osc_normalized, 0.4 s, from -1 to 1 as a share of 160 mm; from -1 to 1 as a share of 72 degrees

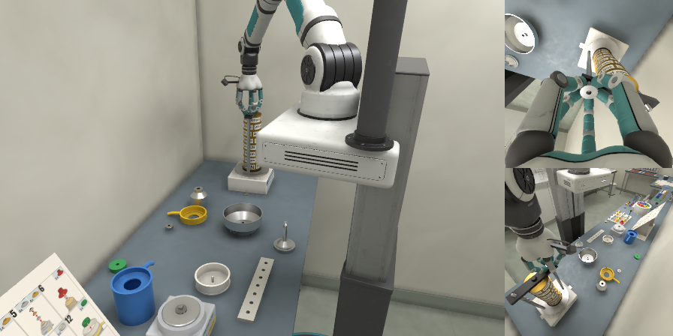R 465 -456 372, 0 0 -100, -39 -92 0, 24, tips 0 -20 146, 19 -6 146, 12 16 146, -12 16 147, -19 -5 147. Base. Camera -96 858 749, 35 -84 -41, -92 -39 1

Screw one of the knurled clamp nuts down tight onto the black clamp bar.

[-0.003, 0.000, 0.000, 0.003, -0.001, -0.617, 0.88, 0.000, 0.000, 0.000, 0.000, 0.000, 0.000, 0.000, 0.000, 0.000, 0.000, 0.000, 0.000, 0.003, -0.007, -0.004, 0.000, 0.000, 0.000]
